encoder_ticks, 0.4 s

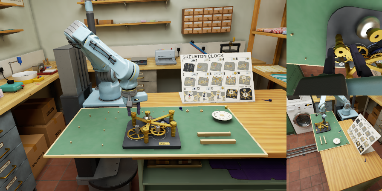R joints 104 45 58 102 -63 70 -158, 258 -464 94, 0 0 -100, 94 34 0, 32. Torso joints 523. Base. Camera 364 -1211 482, -6 92 -38, 100 4 -5
3234,2558,2706,3208,1330,2842,246,32,523,0,0,2048

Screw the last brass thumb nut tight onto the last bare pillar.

3257,2597,2768,3198,1261,2890,128,21,522,0,0,2048
